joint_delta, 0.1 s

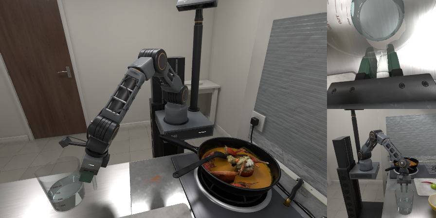R joints 42 42 85 -32 39 73, 448 -436 88, -1 -44 -90, -100 4 -1, 22. Torso joints 528. Camera 913 -265 503, -90 20 -39, 22 97 -2

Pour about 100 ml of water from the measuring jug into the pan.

R500499501499497502478
